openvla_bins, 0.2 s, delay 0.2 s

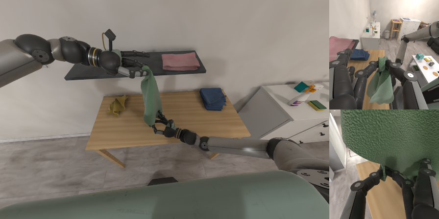R -68 90 677, -90 -28 33, 43 -71 56, 0, tips 0 -9 145, 23 86 142, 0 9 148, -23 78 145. L -78 -147 415, 95 18 26, 2 78 -62, 0, tips 0 10 146, 23 -78 145, 0 -7 148, -23 -78 145. Base. Head -6 52. Camera 766, 0 -61 -79

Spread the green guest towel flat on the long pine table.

128 128 128 128 128 128 0 128 128 128 128 128 128 128 128 128 128 128 128 128 128 128 128 128 128 1 128 128 128 128 128 128 128 128 128 128 128 128 128 128 128 128 128
